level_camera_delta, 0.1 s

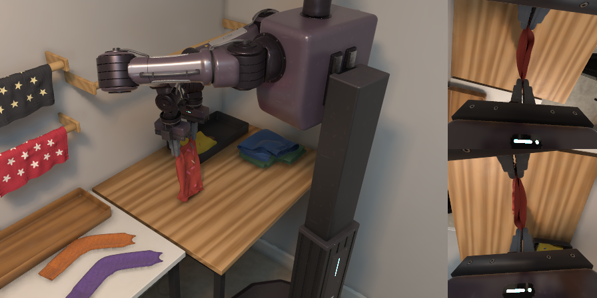R -93 793 1303, -2 100 -5, -90 0 44, 3. L -143 794 1200, 7 100 6, 90 -4 -44, 2. Base. Camera 1822, 1 54 84, 100 -3 0

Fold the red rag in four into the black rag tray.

R502487505504500508497 L503486505504500509498 B500500500
